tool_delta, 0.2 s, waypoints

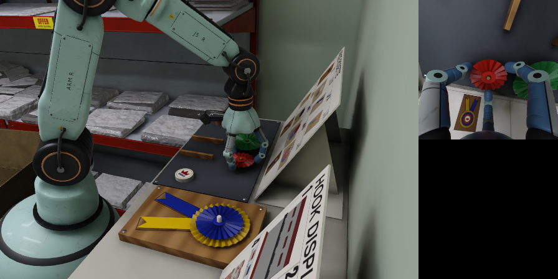R 63 473 739, 1 100 0, 59 0 81, 67, tips 0 -41 147, 36 21 147, -36 21 147. Camera 498, -2 49 87, 100 5 0

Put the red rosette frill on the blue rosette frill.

R500499491500500500485t500506498i492495498m508496498
